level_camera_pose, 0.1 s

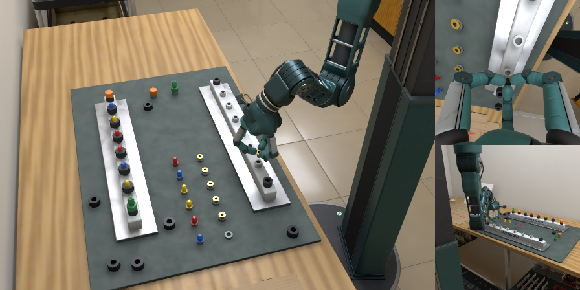R 107 845 933, 0 100 0, 100 0 4, 11, tips 0 -13 136, 12 7 136, -12 7 136. Base. Camera 1804, 0 66 75, 100 0 0
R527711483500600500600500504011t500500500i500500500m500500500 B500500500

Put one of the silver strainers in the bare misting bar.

R527716483500600500600500504000t500502499i497498497m504498497
